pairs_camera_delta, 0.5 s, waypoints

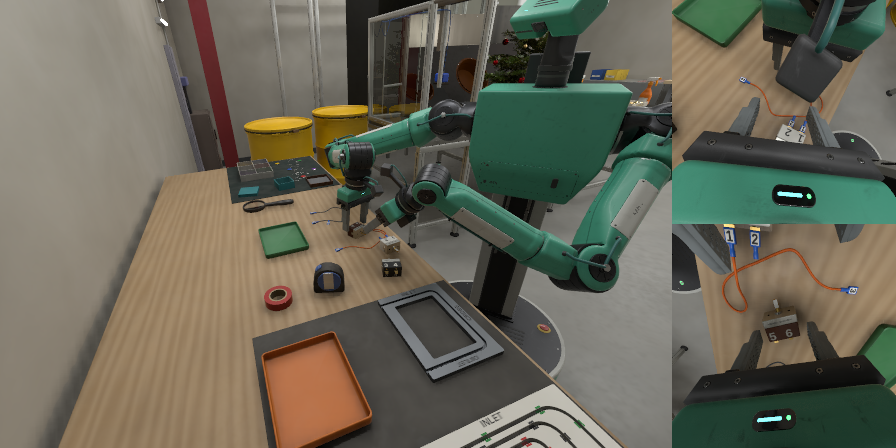R 57 -4 911, -2 85 52, -75 33 -57, 63. L 111 -1 816, -45 40 80, 72 -36 59, 66. Camera 479, -4 -87 -48

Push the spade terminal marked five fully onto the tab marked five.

R: position x=-69 y=-30 z=+48 rotation rx=-4.5 ry=+28.8 rz=+12.7 grip=-40 | L: position x=-34 y=-16 z=+63 rotation rx=+0.0 ry=-0.1 rz=+0.0
